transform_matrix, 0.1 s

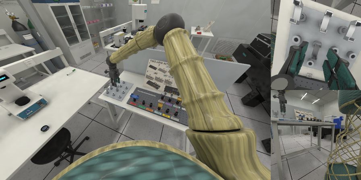R 822 102 978, 0 0 -100, 86 -50 0, 46. Base. Camera 131 -10 1558, 70 -8 -71, -12 -99 0
matrix: 0.503 0.864 -0.004 0.822 0.864 -0.503 -0.001 0.102 -0.003 -0.003 -1.000 0.978; gripper: 0.046
base: 0.000 0.000 0.000

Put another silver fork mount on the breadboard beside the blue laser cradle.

matrix: 0.503 0.864 -0.004 0.822 0.864 -0.503 -0.001 0.102 -0.003 -0.003 -1.000 0.970
